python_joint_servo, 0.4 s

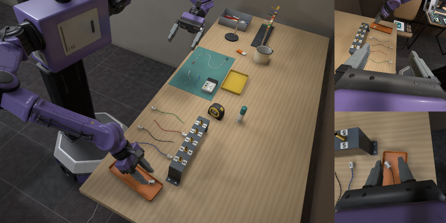R joints 102 41 56 79 78 36 21, 705 -234 78, 59 19 -78, 27 -96 -3, 38. L joints 148 67 35 103 7 -68 124, 505 208 320, 15 -87 -46, -98 -18 2, 94. Torso joints 717. Camera 992 -562 903, -38 55 -74, 78 62 6
right.servo_j([1.780, 0.711, 0.986, 1.379, 1.354, 0.626, 0.362])
right.gripper.move(0.038)
left.servo_j([2.580, 1.173, 0.614, 1.798, 0.118, -1.184, 2.166])
left.gripper.move(0.094)
torso.move(0.717)

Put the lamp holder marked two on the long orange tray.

right.servo_j([1.990, 0.940, 0.938, 1.733, 1.009, 0.630, 0.653])
left.servo_j([2.579, 1.171, 0.614, 1.796, 0.119, -1.184, 2.165])
